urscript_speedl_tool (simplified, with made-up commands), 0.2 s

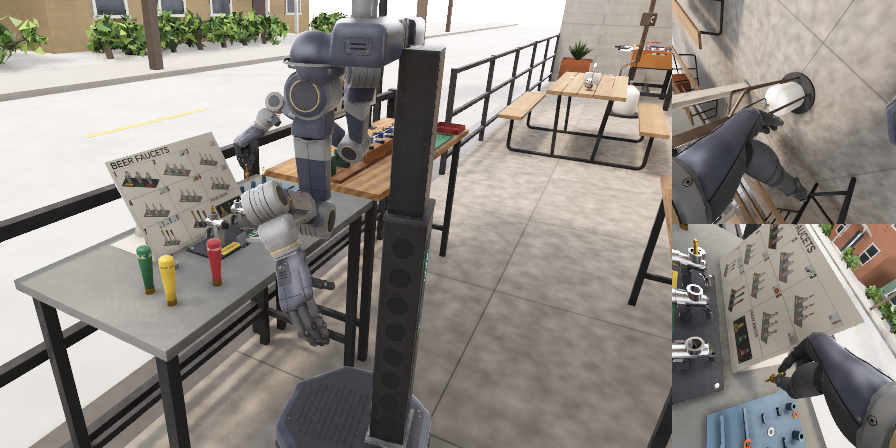R -294 530 1619, -1 100 0, -94 0 -35, 0, tips 15 40 124, 16 57 125, 7 45 63, -10 43 56, -22 42 51. L -12 544 778, 68 69 23, 21 -49 84, 96, tips 15 12 123, 21 -106 124, 4 -106 125, -13 -107 122, -28 -104 102. Base. Camera 682, 1 42 91, 100 -3 0

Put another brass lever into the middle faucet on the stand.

right: speedl(in_tool([0.225, 0.068, -0.043, 0.00, 0.00, 0.00]), a=5)
right: rq_move(254)
right: set_thumb([0.000, 0.000, 0.000])
right: set_index([0.000, 0.000, 0.000])
right: set_middle([0.000, 0.000, 0.000])
right: set_ring([0.000, 0.000, 0.000])
right: set_little([0.000, 0.000, 0.000])
left: speedl(in_tool([-0.001, -0.002, 0.000, 0.00, 0.00, 0.00]), a=5)
left: rq_move(0)
left: set_thumb([0.000, 0.000, 0.000])
left: set_index([0.000, 0.000, 0.000])
left: set_middle([0.000, 0.000, 0.000])
left: set_ring([0.000, 0.000, 0.000])
left: set_little([0.000, 0.000, 0.000])
set_base([0.000, 0.000, 0.00])
